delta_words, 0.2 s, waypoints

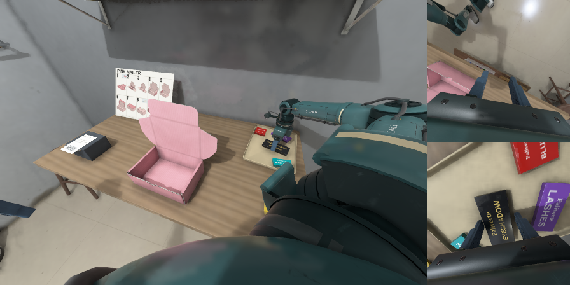R 315 485 538, 1 100 0, 59 -1 81, 67. L -457 339 144, 21 97 16, -97 19 14, 46. Base. Head -40 41. Camera 509, 0 66 75, 100 0 0

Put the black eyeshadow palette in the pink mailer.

R right 0 close 13 B500500500
